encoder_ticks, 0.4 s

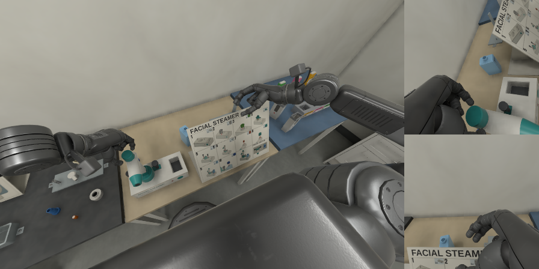R joints 108 108 -108 132 97 -38 45, 343 -305 346, 12 70 -71, 98 -17 0, 44, tips 15 17 125, 24 76 126, 7 76 125, -10 40 66, -21 39 59. L joints 116 56 -122 136 67 -44 45, 347 124 285, 0 1 -100, -70 71 0, 27, tips 15 -18 124, 15 -76 125, 6 -44 75, -10 -40 67, -22 -39 60. Torso joints 368. Base. Head -23 54. Camera 58 -29 690, 53 -23 -81, -39 -92 0
3278,3280,822,3553,3148,1611,2564,44,15,17,125,24,76,126,7,76,125,-10,40,66,-21,39,59,3370,2682,665,3594,2811,1553,2557,27,15,-18,124,15,-76,125,6,-44,75,-10,-40,67,-22,-39,60,368,0,0,2048,1787,2666

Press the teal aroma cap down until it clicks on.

3278,3280,822,3553,3148,1612,2564,45,15,17,125,24,77,126,6,77,125,-10,40,66,-21,39,59,3359,2681,663,3592,2795,1556,2562,22,15,-22,124,15,-71,125,6,-44,75,-10,-40,67,-21,-39,59,368,0,0,2048,1787,2665
